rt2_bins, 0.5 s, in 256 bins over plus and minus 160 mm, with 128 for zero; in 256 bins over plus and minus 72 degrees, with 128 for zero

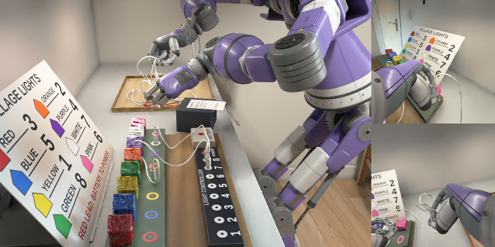R 496 53 194, 26 63 -74, 92 -39 -1, 0, tips 18 36 106, 19 54 109, 7 45 63, -10 43 56. L 515 203 137, 60 -36 -72, -55 -83 -4, 0, tips 20 -35 105, 22 -55 108, 7 -45 62, -10 -43 56. Base. Camera 463 1116 465, -4 -92 -40, -100 5 -1

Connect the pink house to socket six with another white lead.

0 133 167 79 144 120 141 255 128 128 128 128 128 128 128 128 128 128 128 128 127 135 92 128 127 130 255 128 129 129 128 129 127 128 128 128 128 128 128 128 128 128
